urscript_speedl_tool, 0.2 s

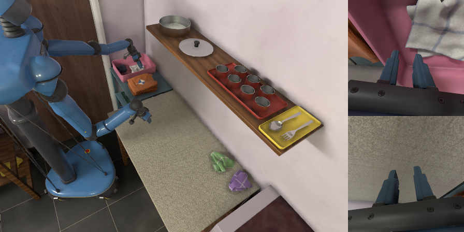R -105 1049 882, 23 93 30, -84 4 54, 30. L -219 1062 1519, 42 90 -10, -12 17 98, 28. Base. Camera 1147, 5 75 66, 100 -7 0

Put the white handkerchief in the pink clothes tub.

speedl(in_tool([0.000, 0.000, 0.000, 0.00, 0.00, 0.00]), a=5) # right
rq_move(173) # right
speedl(in_tool([0.000, 0.001, 0.003, 0.01, 0.00, 0.02]), a=5) # left
rq_move(178) # left
set_base([0.000, 0.000, 0.00])
